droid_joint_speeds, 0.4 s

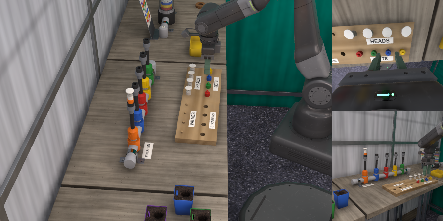R joints -12 27 96 0 57 -15, 491 22 76, 0 0 -100, 45 -89 0, 40. Torso joints 404. Base. Camera -189 1369 1063, 43 -66 -62, -84 -53 -1

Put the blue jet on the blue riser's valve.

[0.02, 0.00, 0.08, 0.00, -0.08, -0.02, 0.64, 0.000, 0.000, 0.000, 0.000]
